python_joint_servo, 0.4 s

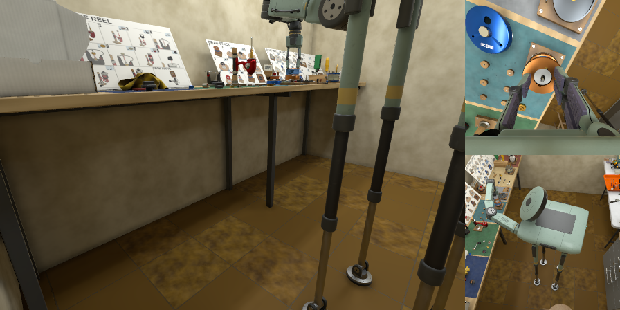R joints 2 105 90 67 77 96 -10, 730 -371 892, 1 1 -100, -86 -51 -1, 43. Torso joints 586. Base. Camera -223 732 802, 78 -55 -30, -58 -81 -2
arm.servo_j([0.038, 1.824, 1.573, 1.168, 1.343, 1.670, -0.179])
arm.gripper.move(0.043)
torso.move(0.586)
base.move(0.000, 0.000, 0.000)

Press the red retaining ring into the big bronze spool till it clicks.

arm.servo_j([-0.169, 1.867, 1.462, 1.424, 1.270, 1.678, -0.414])
arm.gripper.move(0.055)
